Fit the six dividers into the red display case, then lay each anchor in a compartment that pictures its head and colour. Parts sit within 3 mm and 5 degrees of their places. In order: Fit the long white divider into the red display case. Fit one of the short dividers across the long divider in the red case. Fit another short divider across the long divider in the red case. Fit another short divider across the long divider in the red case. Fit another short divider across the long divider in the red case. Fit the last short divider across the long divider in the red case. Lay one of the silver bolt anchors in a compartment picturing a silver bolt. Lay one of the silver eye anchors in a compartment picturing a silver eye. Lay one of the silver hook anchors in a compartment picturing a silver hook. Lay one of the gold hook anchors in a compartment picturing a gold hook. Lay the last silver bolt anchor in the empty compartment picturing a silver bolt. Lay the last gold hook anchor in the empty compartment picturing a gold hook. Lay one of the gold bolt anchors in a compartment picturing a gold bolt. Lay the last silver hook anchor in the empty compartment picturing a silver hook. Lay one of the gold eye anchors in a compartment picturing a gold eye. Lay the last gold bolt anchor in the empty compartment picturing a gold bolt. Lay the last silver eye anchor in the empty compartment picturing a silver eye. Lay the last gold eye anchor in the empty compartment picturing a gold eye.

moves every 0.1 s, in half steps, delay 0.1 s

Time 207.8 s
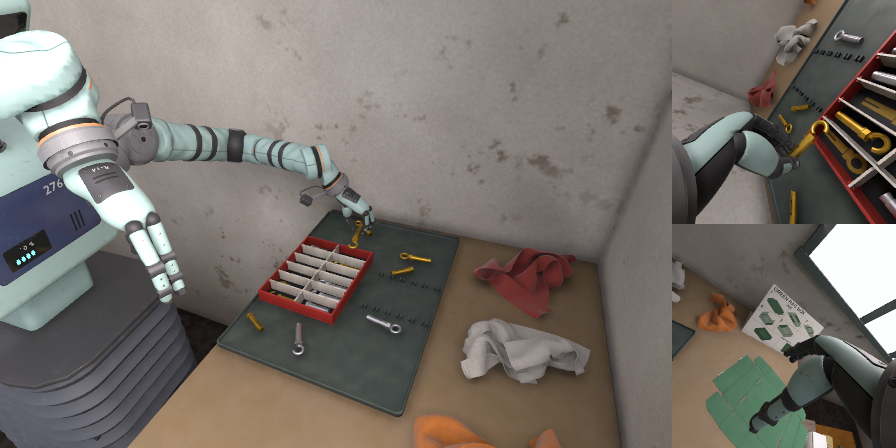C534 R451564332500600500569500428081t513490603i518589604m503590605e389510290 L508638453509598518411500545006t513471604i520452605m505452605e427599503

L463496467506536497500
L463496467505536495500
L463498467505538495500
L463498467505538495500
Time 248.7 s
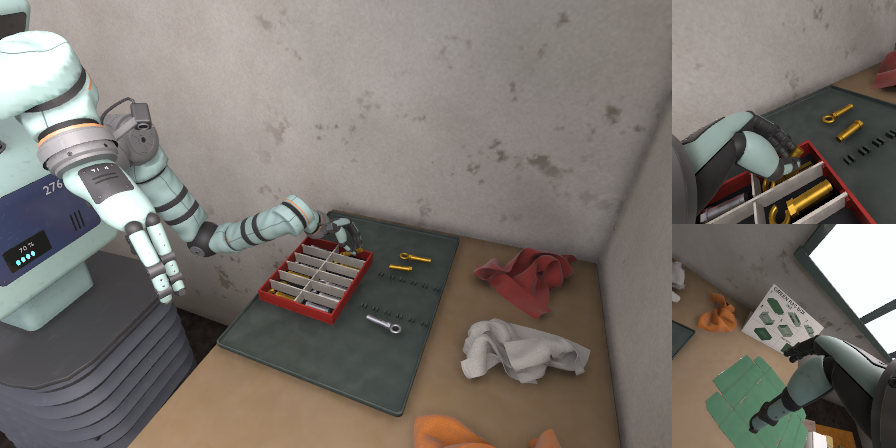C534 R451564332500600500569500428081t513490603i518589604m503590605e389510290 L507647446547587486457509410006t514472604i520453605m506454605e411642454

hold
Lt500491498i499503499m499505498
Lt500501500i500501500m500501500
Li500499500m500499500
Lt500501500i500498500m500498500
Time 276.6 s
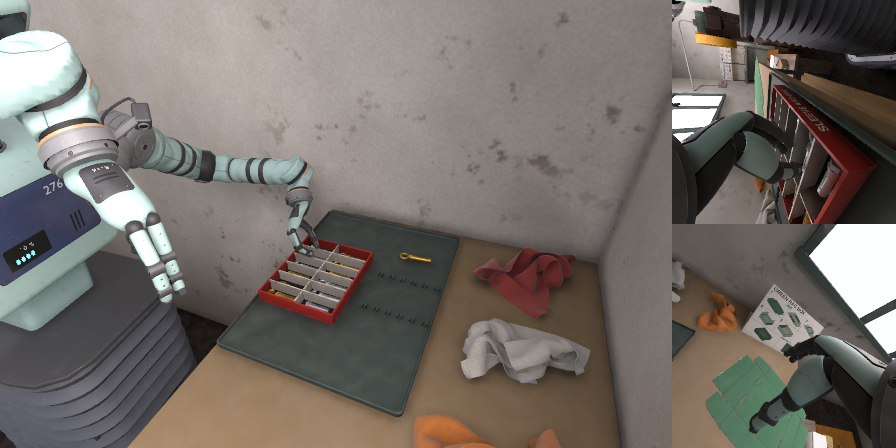C534 R451564332500600500569500428081t513490603i518589604m503590605e389510290 L479647448552580469546505588022t512479605i520445605m505443605e401614504

Li501496501
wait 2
L498494498500498500500i501495501
L505480495503492504500
L517464491503480508500
L538448484506460515500i500501500
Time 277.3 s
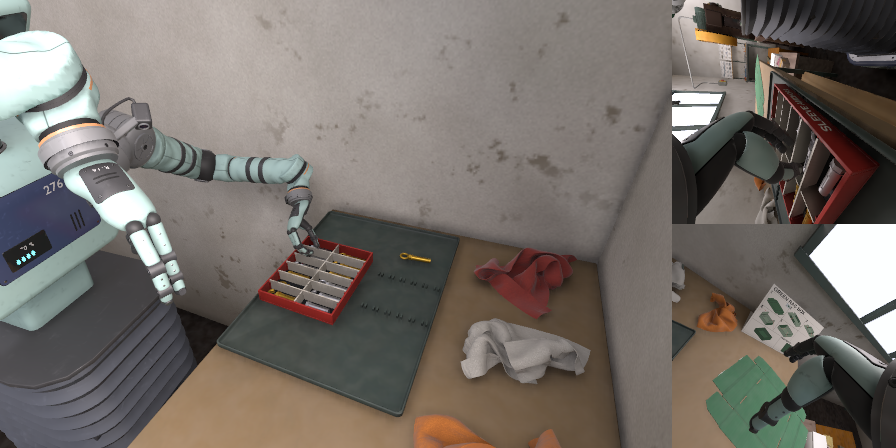C534 R451564332500600500569500428081t513490603i518589604m503590605e389510290 L481645448551581472542505591025t512479605i520441606m505443605e403612505

L557440477509442521500e558458508
L569454476506430527500e572462497
L575476475502424530500i500501500e579470484
L579488474496420531500e581480472
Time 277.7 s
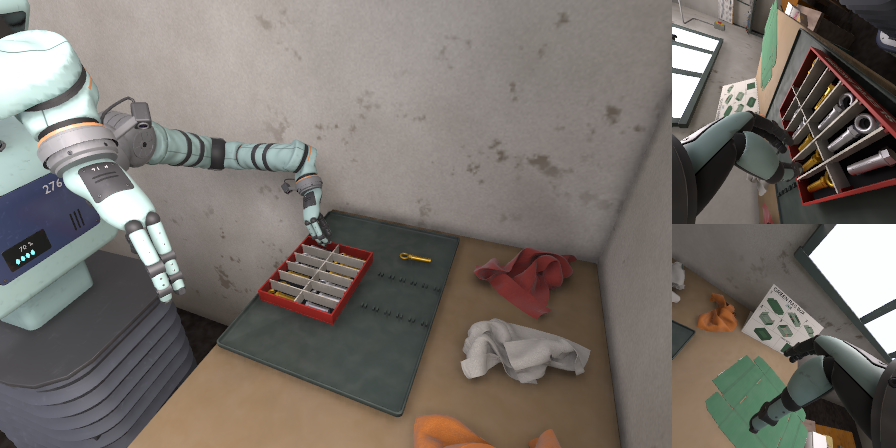C534 R451564332500600500569500428081t513490603i518589604m503590605e389510290 L494636444542591498497503600024t512479605i520442606m505443605e418604505

L581492476493420531500e581488460
L580494478488420530500e576496450
L578494478486422526500e569502445
L574494479483426523500e561506445
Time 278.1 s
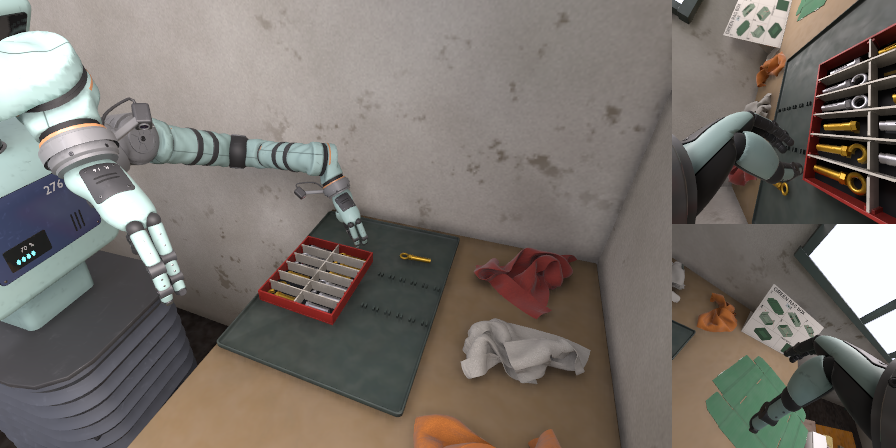C534 R451564332500600500569500428081t513490603i518589604m503590605e389510290 L511635439515598510441501580024t512479605i520442606m505443605e435602495

L566496482480432517500
L547496487485450510500
L523496493493472505500
L508496497496488503500
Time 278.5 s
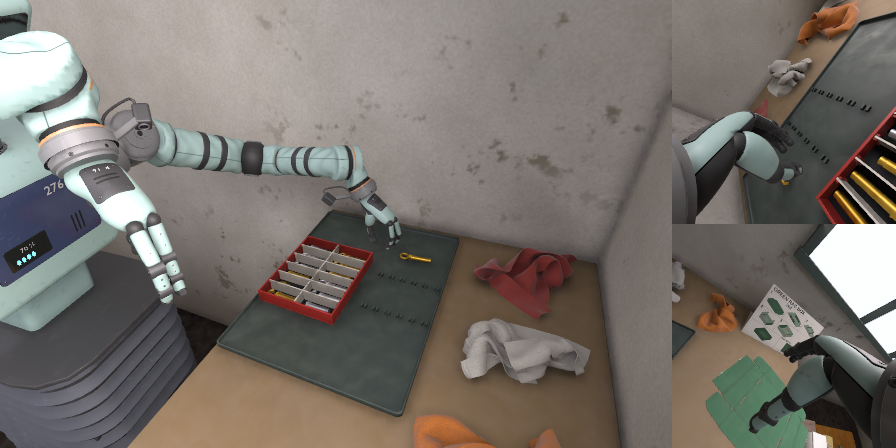C534 R452564332500600500569500428081t513490603i518589604m503590605e389510290 L523635436500600501412500548024t512479605i520442606m505443605e442603487

L500496498498496500500
L498498498
L498498498
L498496498
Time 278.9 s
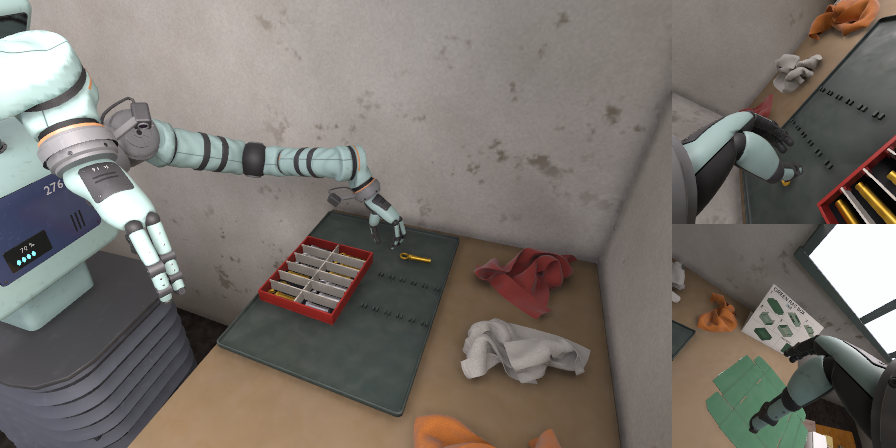C534 R451564332500600500569500428081t513490603i518589604m503590605e389510290 L524635436500600500411500545024t512479605i520442606m505443605e443603486

R498504498 L498494498
R498512498e504512499 Le504508501
R498520498e504520499 L496494499e508514503
R500526498500500502500e506530497 L498494498e511518506
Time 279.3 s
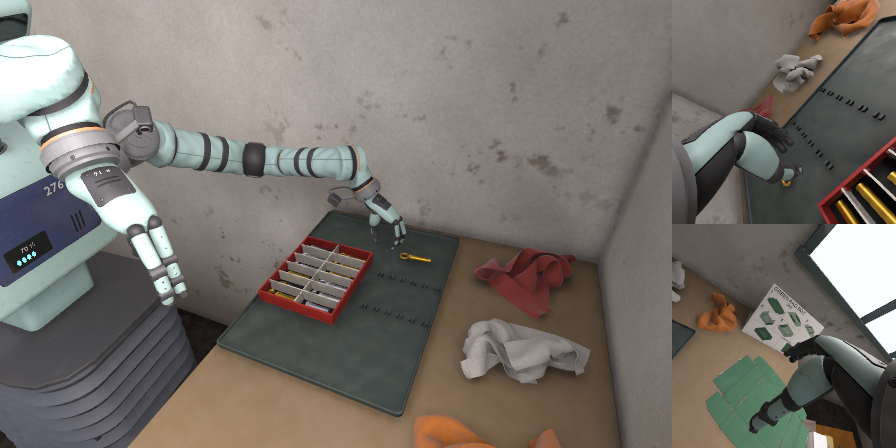C534 R451566332500600500569500428081t513490603i518589604m503590605e389513290 L524635436500600500411500545024t512479605i520442606m505443605e443605487

R500530498e507534495 Le513518508
R498534498e509538495 Le513520508
R496534499e509540493 Le513518508
R496532499e509538493 L496494501e513518508
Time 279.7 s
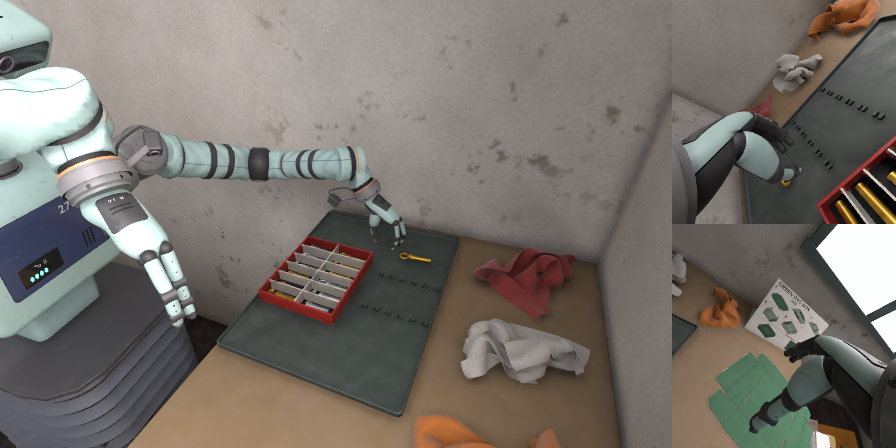C534 R452574332499600500569501428081t513490603i518589604m503590605e391521289 L524635436500600500411500545024t512479605i520443606m505443605e446609489

R496528499e507536495 L496496501e513518506
R496522499e505530495 Le513516504
R496518499e505524495 L498498498e510514502
R494508499e504516497 Le508508499
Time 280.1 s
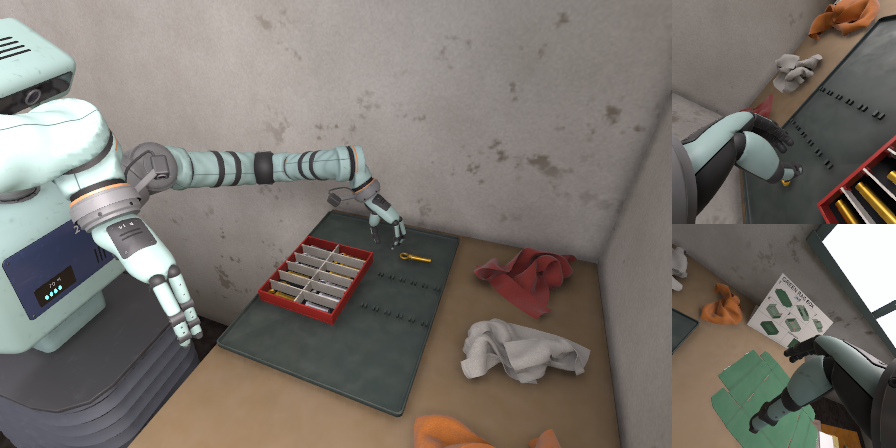C534 R452581332499600500569501428081t513490603i518589604m503590605e392527288 L524635436500600500411500545024t512479605i520443606m505443605e448612491

R494500501500500498500
hold
hold
hold
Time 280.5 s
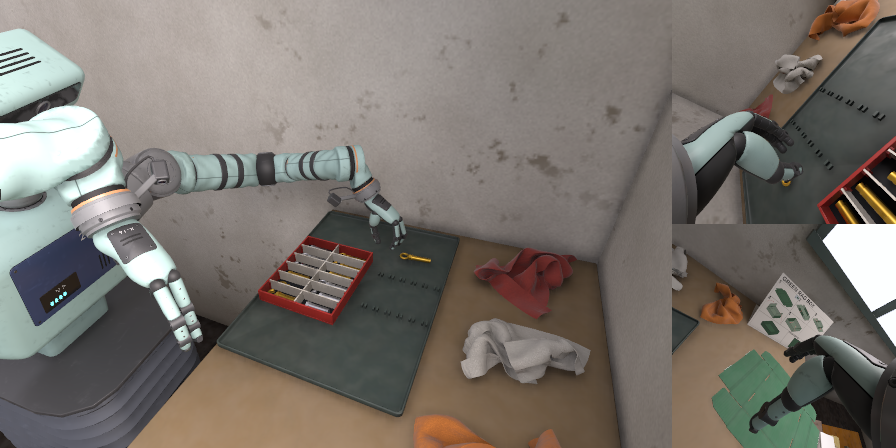C534 R451581332500600500569500428081t513490603i518589604m503590605e392528288 L524635436500600500411500545024t512479605i520443606m505443605e448612491

hold
L504498501500490500500
L510496502500478500500
L519496507502456500500
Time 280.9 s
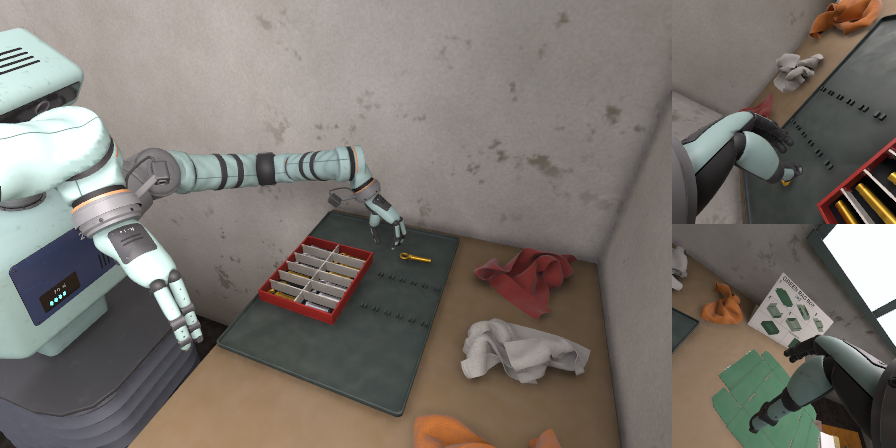C534 R451581332500600500569500428081t513490603i518589604m503590605e392528288 L525635436499600500408500540024t512479605i520443606m505443605e449612490

L530496510502436498500
L538496510500424498500
L542496512500418498500
L543498514502414500500
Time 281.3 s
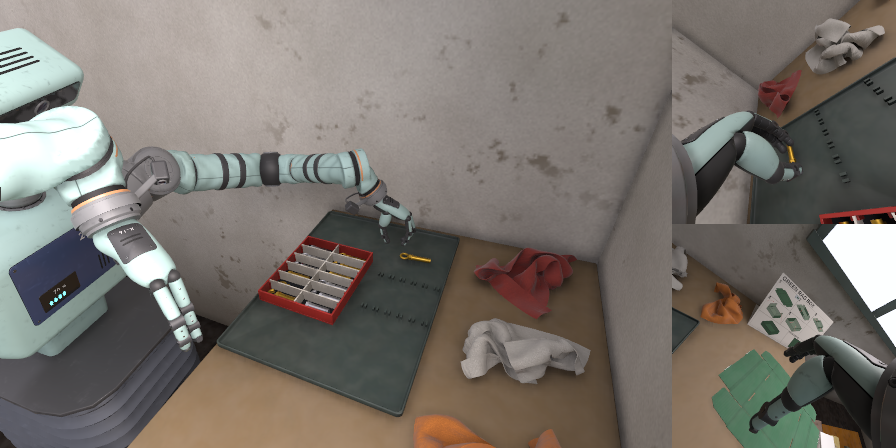C534 R451581332500600500569500428081t513490603i518589604m503590605e392528288 L532635439499600499400499492024t512479605i520443606m505443605e456610483

L543498514502412500500e549504420
L542502512502414498500
L542514512502416498500
L540542512502420498500
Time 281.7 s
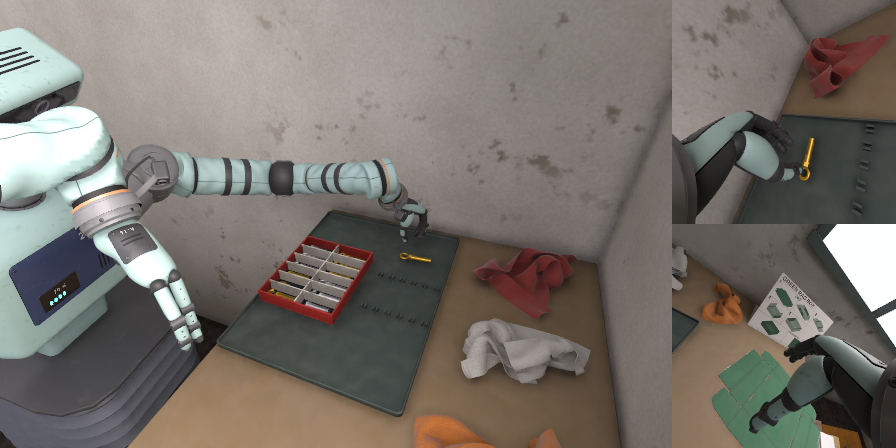C534 R451581332500600500569500428081t513490603i518589604m503590605e392528288 L543637442499600499426499433024t512479605i520443606m505443605e466610466

L536562509504428499500
L523556507504448499500
L510538502504468497500
L500518502502486498500
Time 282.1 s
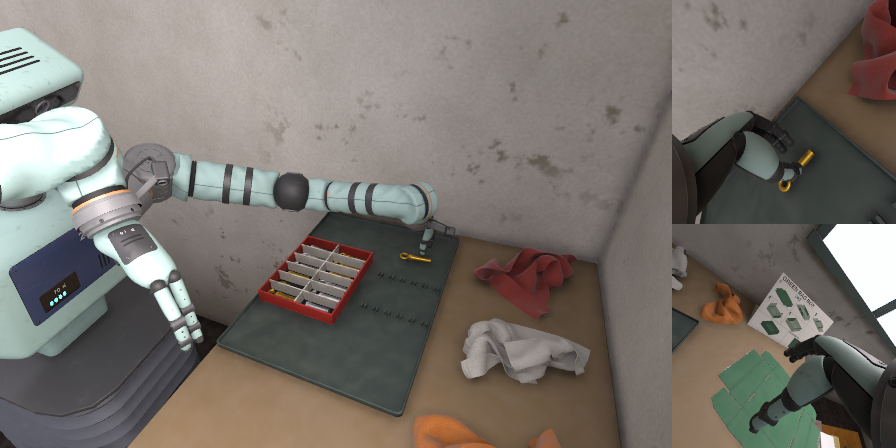C534 R452581332500600500569500428081t513490603i518589604m503590605e392528288 L550648444499600500464500407024t512479605i520443606m505443605e471607448

hold
L496498501500500498500
L496498499
R498498498
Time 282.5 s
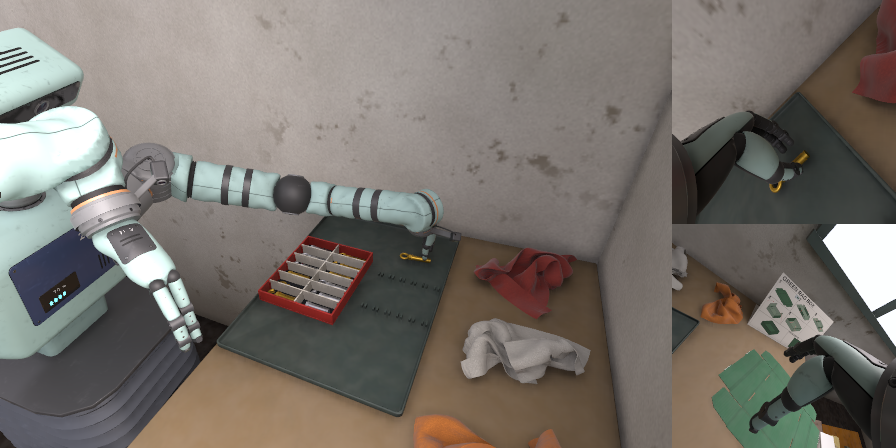C534 R451581332500600500569500428081t513490603i518589604m503590605e392528288 L551650445500600500468500405024t512479605i520443606m505443605e471608447

hold
L494502501
L492508501500502500500
L492514501
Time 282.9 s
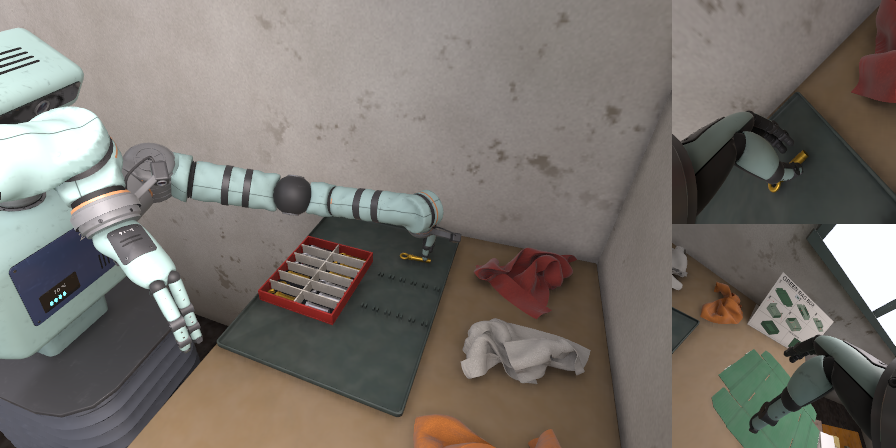C534 R451581332500600500569500428081t513490603i518589604m503590605e392528288 L550651444500600500467500406024t512479605i520443606m505443605e471608448

L494518501
L496514499
L496508499
L496502499
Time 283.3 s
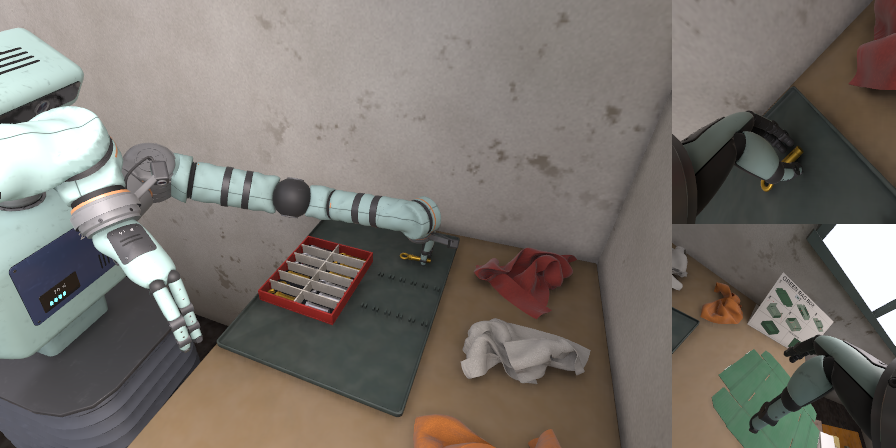C534 R451581332500600500569500428081t513490603i518589604m503590605e392528288 L550655445500600500467500406024t512479605i520443606m505443605e470610447

hold
Li500501499
hold
Lt500496500i500505500m500503500
Lt500494500m500505500
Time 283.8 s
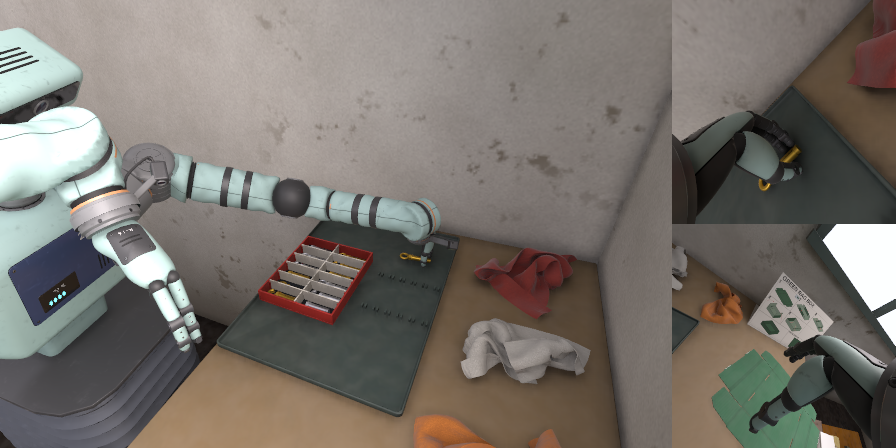C534 R451581332500600500569500428081t513490603i518589604m503590605e392528288 L550655444500600500466500406022t512478605i520444605m505443605e470610447

Li500505500m500505500
Lt500494500i500506500m500506500
Lt500494500i500506500m500506500
Lt500493500i500506500m500506500
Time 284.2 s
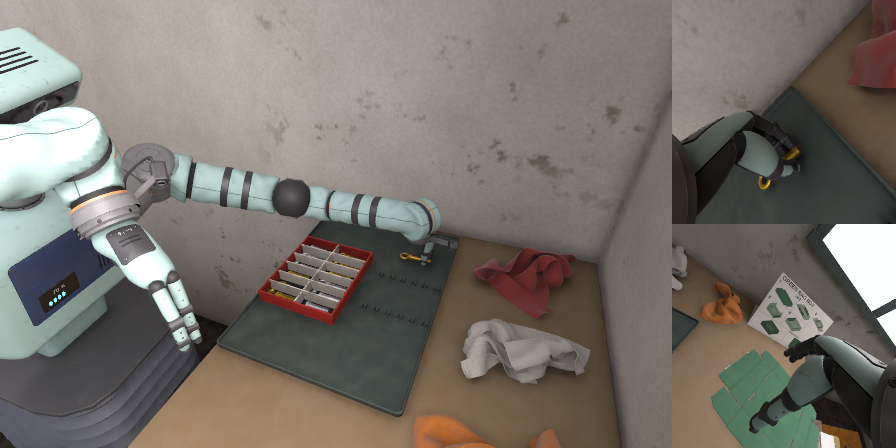C534 R451581332500600500569500428081t513490603i518589604m503590605e392528288 L550655444500600500466500406011t512474605i521451606m505450606e470610447

Lt500496499i499507499m500501499
Lt501492498i499503499m500503499
Lt502485495i498506498m500506497
Lt502478492i498508496m499509496
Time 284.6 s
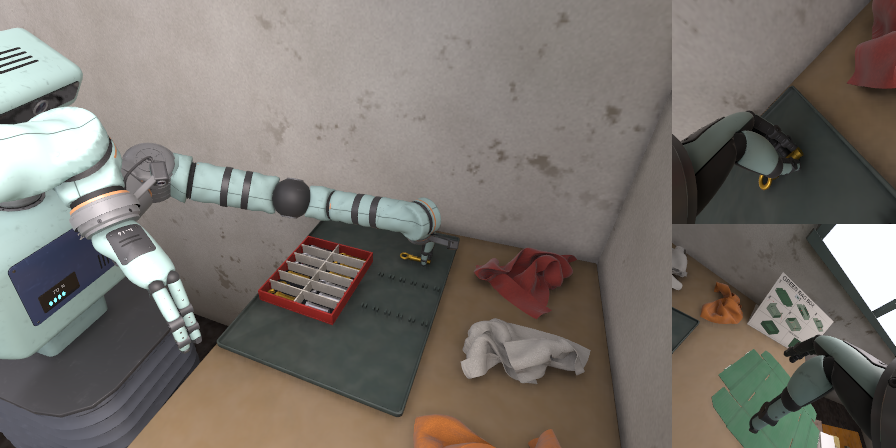C534 R451581332500600500569500428081t513490603i518589604m503590605e392528288 L550655444500600500466500406008t512473605i520453606m505452606e470610447

Lt503478491i498509496m499509495
hold
Li498510496
hold
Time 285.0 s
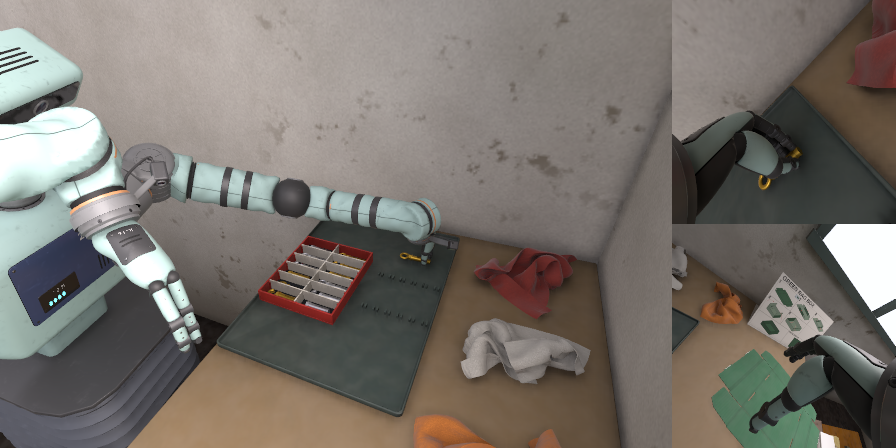C534 R451581332500600500569500428081t513490603i518589604m503590605e392528288 L550655444500600500466500406006t512471605i521453606m505452605e470610447

hold
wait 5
L494484499500504500500
L490466500500510500500
L485438496500520500500
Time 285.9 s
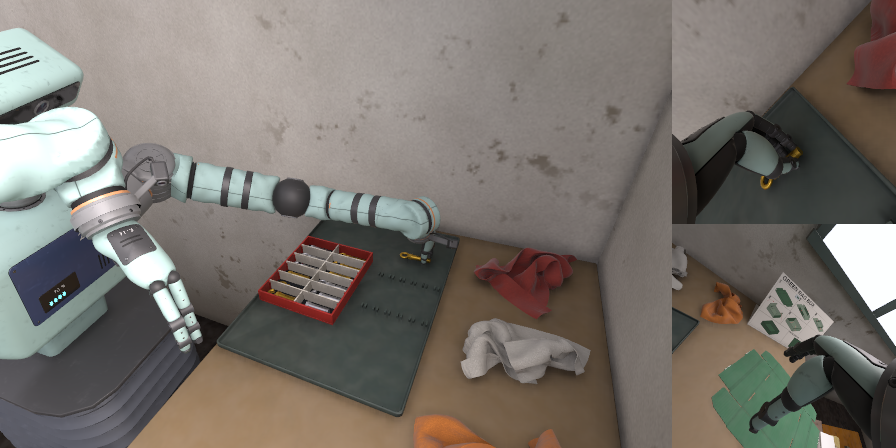C534 R451581332500600500569500428081t513490603i518589604m503590605e392528288 L550652444500600500463500407006t512471605i521453606m505452605e470610450

L479416495500528500500
L475420494500532500500e493488548
L477436493500534502500
L477462493500536502500
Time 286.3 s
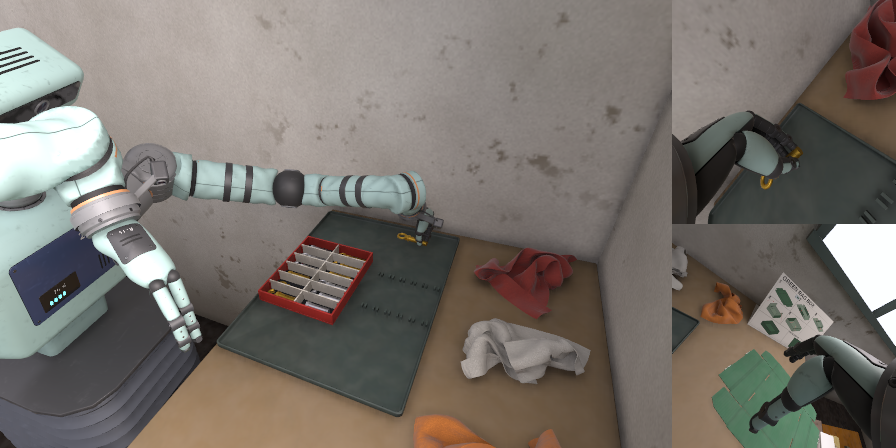C534 R451581332500600500569500428081t513490603i518589604m503590605e392527288 L545637443500600501442501418006t512471605i521453606m505452605e468609461

L476484491500538502500
L477496493500536502500
L477496493498536500500
L474496492498536500500
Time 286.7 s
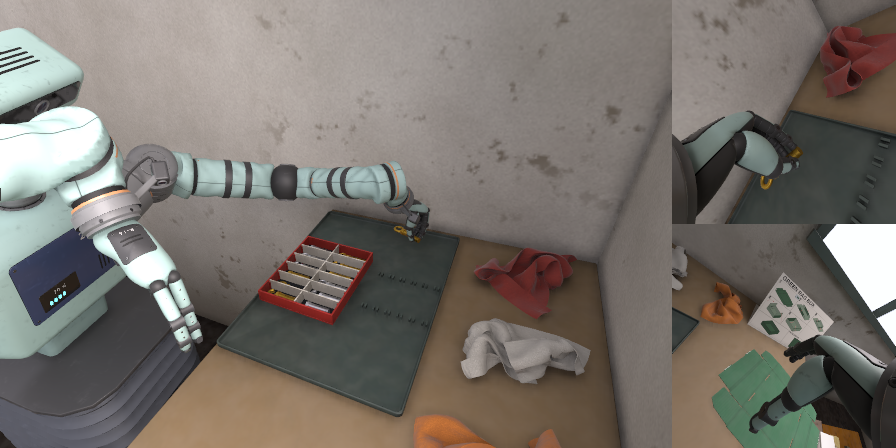C534 R451581332500600500569500428081t513490603i518589604m503590605e392528288 L541636441500600500422500438006t512471605i521453606m505452605e464611470

L474496492500536502500
L477496493500536502500
L477496493498536500500
L477496493498536500500
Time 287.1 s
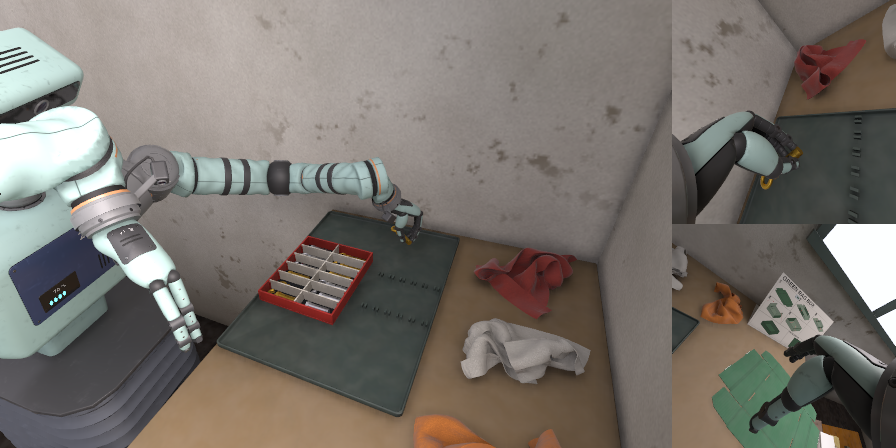C534 R451581332500600500569500428081t513490603i518589604m503590605e392528288 L536636440500600500408500461006t512471605i521453606m505452605e459611478

L477494493500536500500
L476496491500536500500
L476496491500536500500
L476496491500536502500
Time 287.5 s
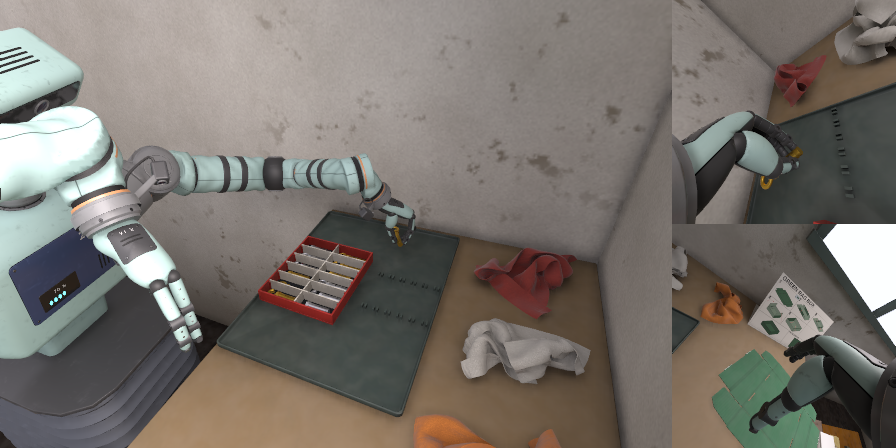C534 R451581332500600500569500428081t513490603i518589604m503590605e392528288 L531636438500600501401500488006t512471605i521453606m505452605e455612484

L477496493498536502500t502480492i496511495m500508496
L477496493498536500500
L479496493500536500500
L479496493500534500500
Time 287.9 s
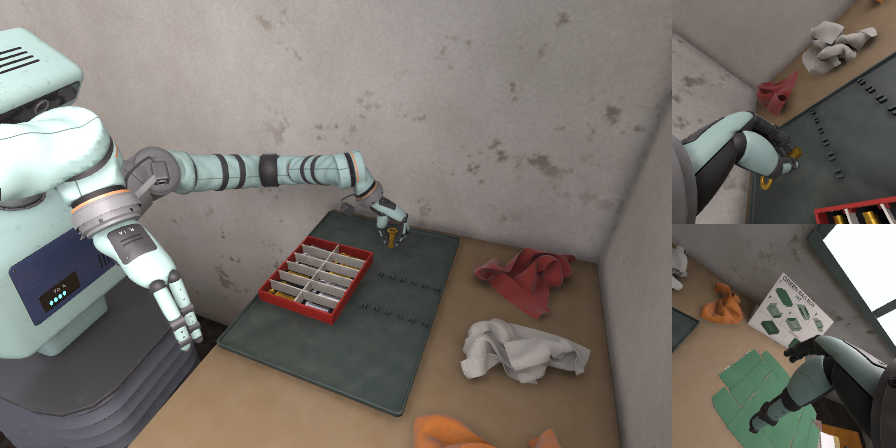C534 R451581332500600500569500428081t513490603i518589604m503590605e392528288 L527636437500600500401500516006t512471605i519453605m505452605e451612489

L481496493500530500500
L485496494500522500500
L490496498500514502500
hold
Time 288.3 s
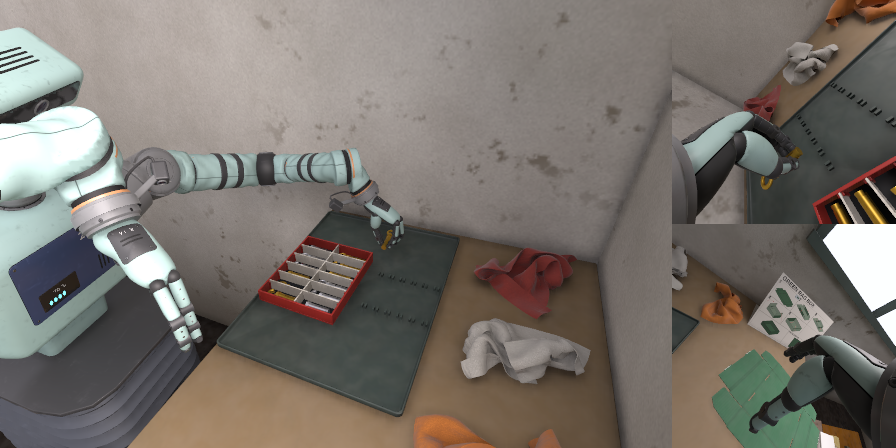C534 R451581332500600500569500428081t513490603i518589604m503590605e392528288 L524636436499600501406499534006t512471605i519453605m505452605e449612491

hold
L498496498
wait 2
R496492499 L498498498
R496486499e498492502 Le499500496
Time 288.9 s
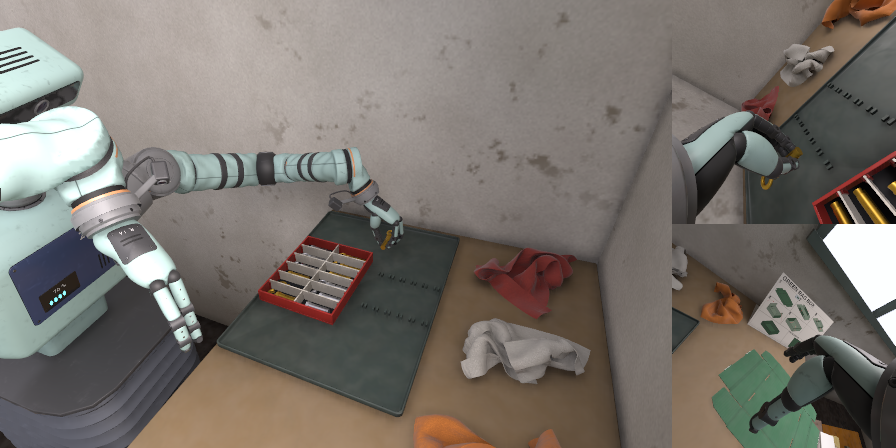C534 R451581332500600500569500428081t513490603i518589604m503590605e392527288 L524636436499600500406499534006t512471605i519453605m505452605e449612491

R496482499e496484503 Le495496495
R494476499e497478505 L496496501e493494491
R494472499e497474505 Le492492489
R496470499e497470507 L496500499e490488489
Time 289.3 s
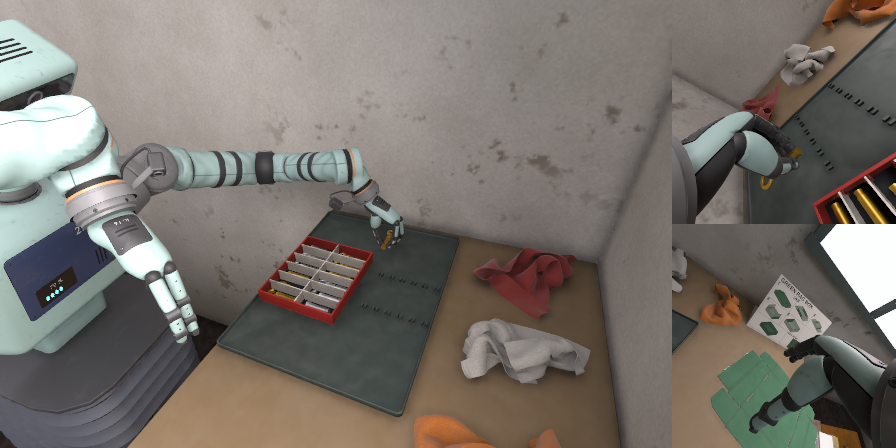C534 R451577332500600500569500428081t513490603i518589604m503590605e390522289 L524636436499600500406499534006t512471605i519453605m505452605e447610490

R498466498e495466507 Le490486487
R498462498e495464507 Le490484487
R498460498e493462507 Le488482486
R498458498e493458507 Le488482486
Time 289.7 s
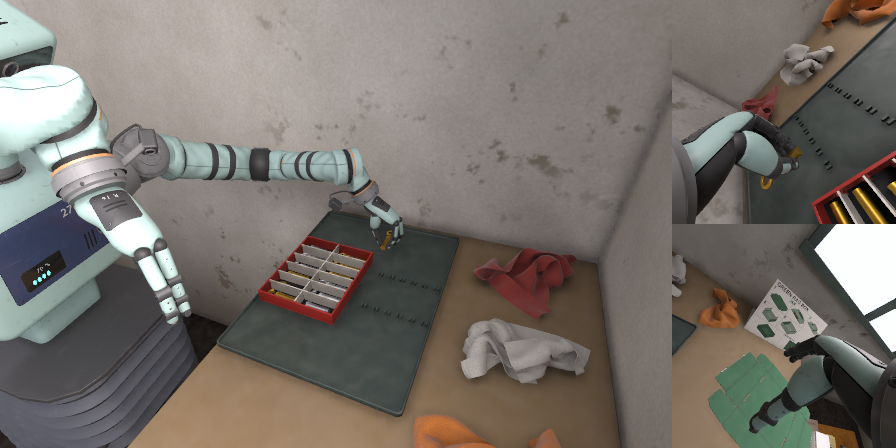C534 R451569332500600500569500428081t513490603i518589604m503590605e388514291 L524636436499600500406499534006t512471605i519453605m505452605e445606488

R498456498e493458507 Li499510496e488480486
R498456498e495460507 Le490478485
R498458498e495460507 Le490478485
R498460498e495460507 Le490478485
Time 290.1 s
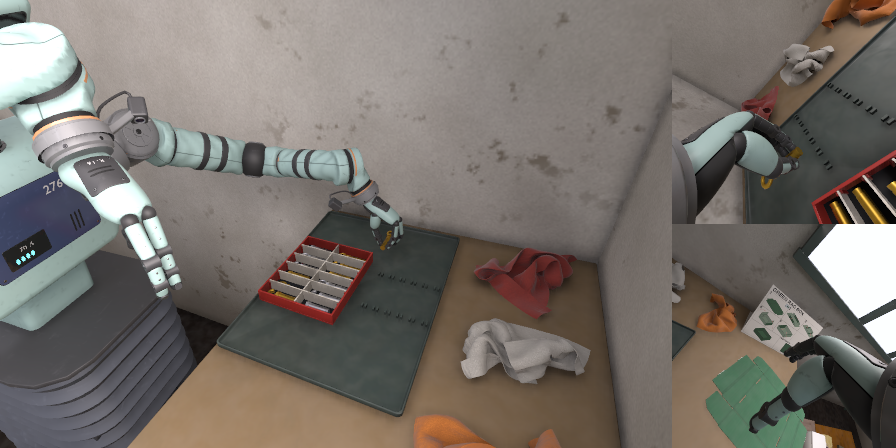C534 R451560332500600500569500428081t513490603i518589604m503590605e386504292 L524636436499600500406499534006t512471605i520453605m505452605e442601485

R498460498e495462507 L498496498e490476485
R498462498e497462505 Le492476485
R498466498e499464504 Le492476485
R498470498e499470504 Le492480487
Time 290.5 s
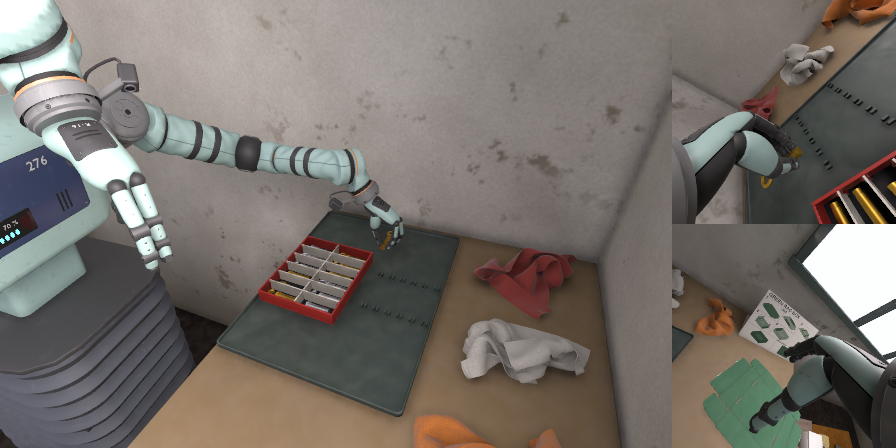C534 R451552332500600500569500428081t513490603i518589604m503590605e385496294 L524636436499600500406499534006t512471605i520453605m505452605e440595482

R498476498e499476504 L498494500e494484489
R498482498e498482502 Le497488492
R498484498e500488502
Re500494500 L498494498
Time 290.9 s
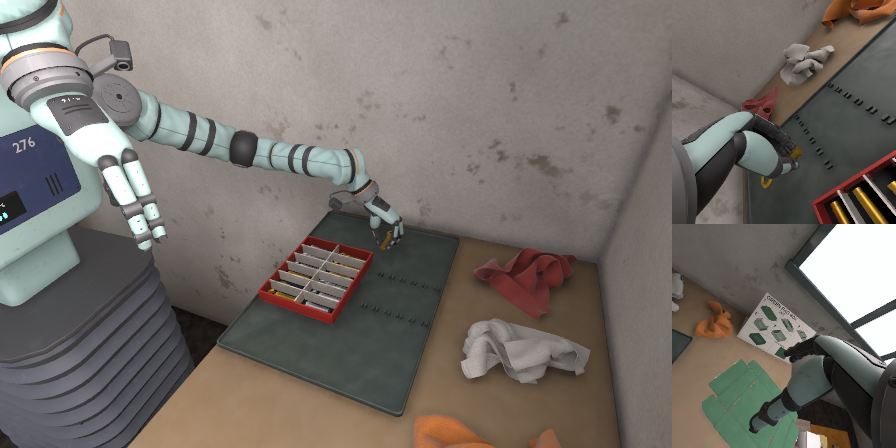C534 R451547332500600500569500428081t513490603i518589604m503590605e384491294 L524636436499600500406499534006t512471605i520453605m505452605e439592481

R497494496
hold
hold
hold
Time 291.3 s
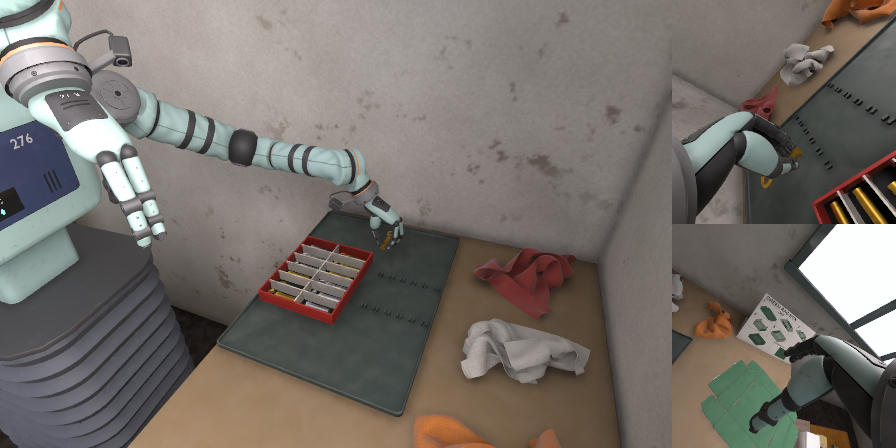C534 R451547332500600500569500428081t513490603i518589604m503590605e384491294 L524636436499600500406499534006t512471605i520453605m505452605e439592481

L492494499498496500500
L485494496496490501500
L475494494494482501500
L465496493490474501500
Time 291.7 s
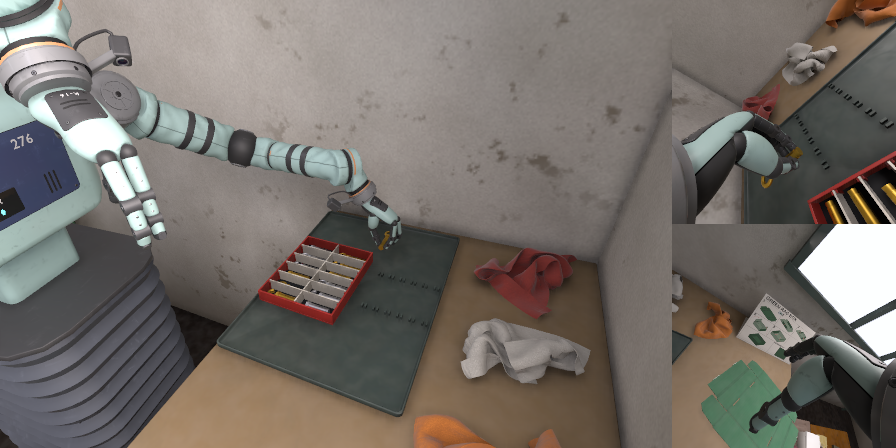C534 R451547332500600500569500428081t513490603i518589604m503590605e384491294 L521636435499600498404499526006t512471605i520453605m505452605e437593482

L458494492488468502500t504480493m499509496
L456494488488466502500
L454496489488466500500
L454498489486464500500
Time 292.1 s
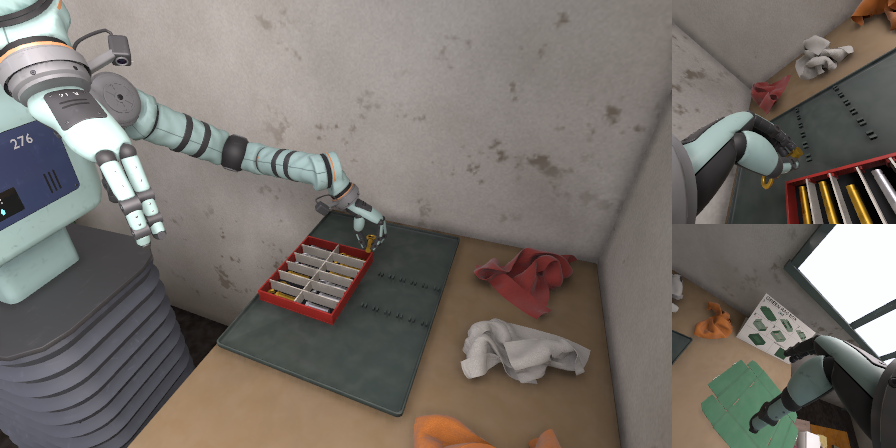C534 R451547332500600500569500428081t513490603i518589604m503590605e384491294 L512635433500599488400500501006t512471605i520453605m505452605e430598484

L452498491486464500500
L452496489488464498500
L454496489488464498500
L454498489488466498500
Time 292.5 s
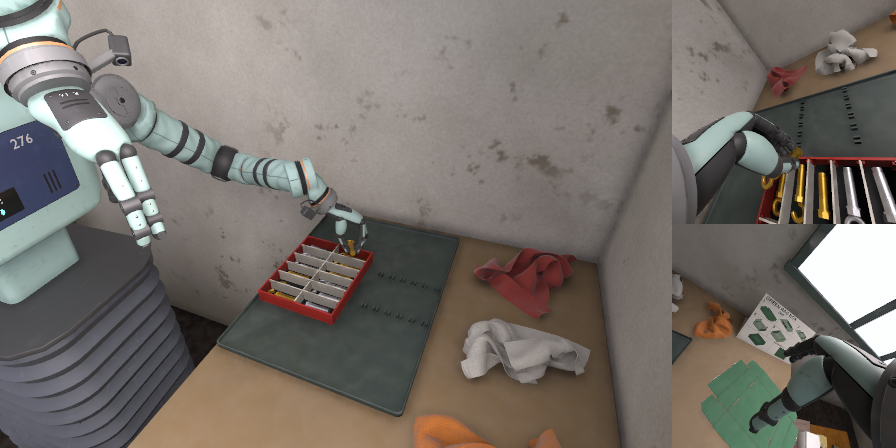C534 R451547332500600500569500428081t513490603i518589604m503590605e384491294 L503635431506597478404500474006t512471605i520453605m505452605e422606483

L454498489489466496500
L452498489489464496500
L452498489489464496500
L452498489489464494500
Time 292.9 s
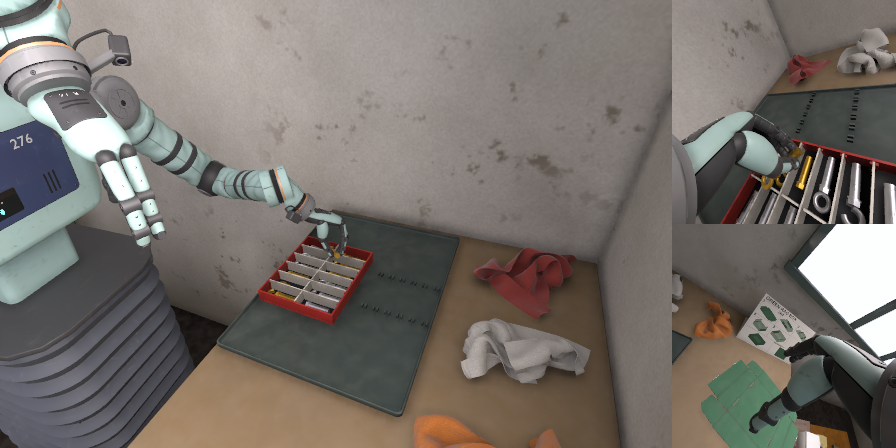C534 R451547332500600500569500428081t513490603i518589604m503590605e384491294 L493636428516595472414500449006t512471605i520453605m505452605e413614478

L452498487491466491500
L452498487491466491500
L454498487491464491500
L454498487493464491500
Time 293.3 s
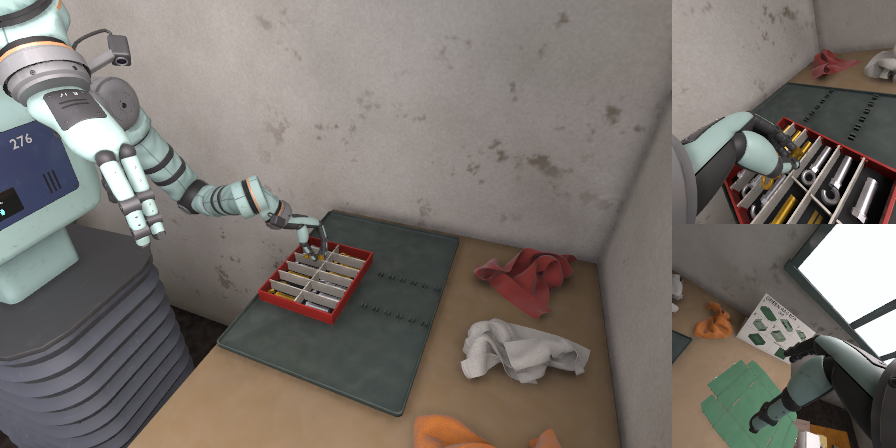C534 R451547332500600500569500428081t513490603i518589604m503590605e384491294 L483635426530591471431500428006t512471605i520453605m505452605e401622469

L452500487495466491500e455522452
L452502487495466491500e455516454
L456506486494466489500e455514456
L462512487495470491500e460510461
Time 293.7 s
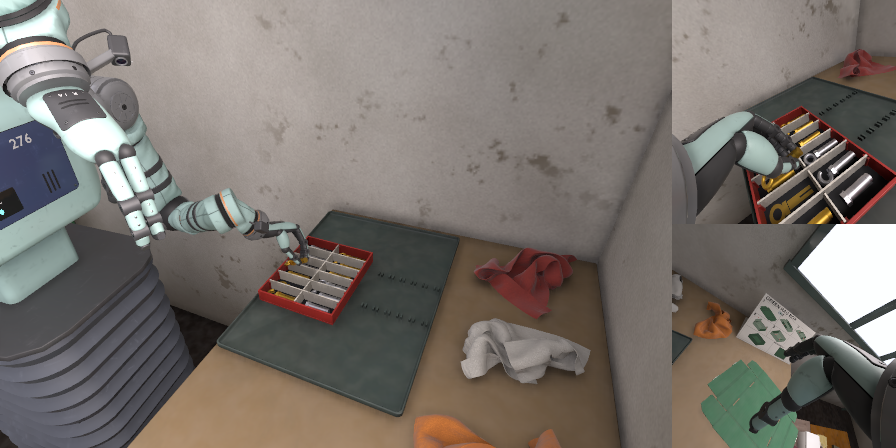C534 R451547332500600500569500428081t513490603i518589604m503590605e384491294 L474636424544586476452500412006t512471605i520453605m505452605e390626459

L470516490497478494500
L481514495499488496500
R498498502 L492508499
hold
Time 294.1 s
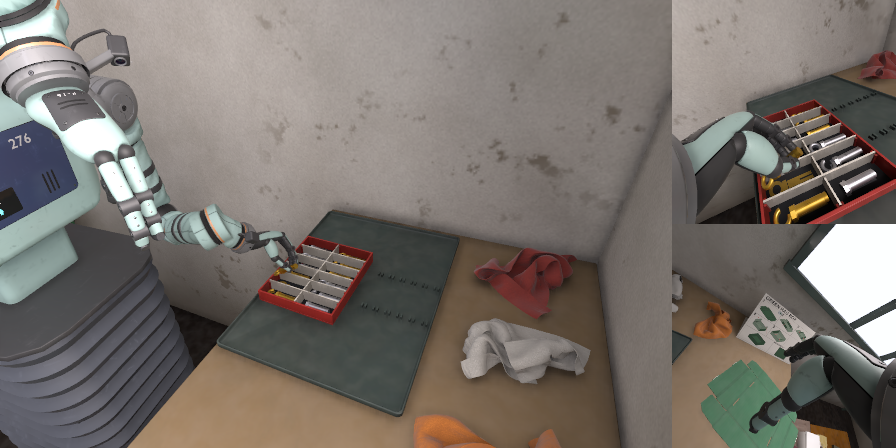C534 R451547332500600500569500428081t513490603i518589604m503590605e385491294 L470639422550584480462501407006t512471605i520453605m505452605e386627456

L498498500500500500500
hold
hold
L502502500503496504500
L504508499503494508500
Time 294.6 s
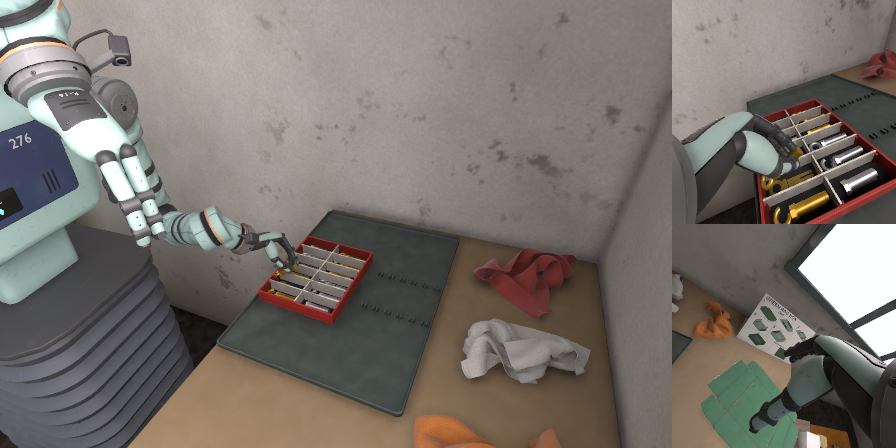C534 R451547332500600500569500428081t513490603i518589604m503590605e385491294 L470640422549585481463501407006t512471605i520453605m505452605e386627454

L502514500
L498520500500500502500
L496522501
L498520502
